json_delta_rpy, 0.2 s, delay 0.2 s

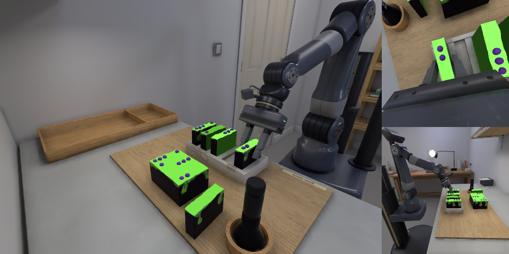R 469 -89 77, 50 -4 -87, -8 -100 0, 35. Base. Camera 906 122 354, -65 -65 -40, -70 71 -2

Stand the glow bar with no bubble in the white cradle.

{"arm": {"position": {"x": 0.2, "y": -0.5, "z": 6.7}, "grip": 0.28}}
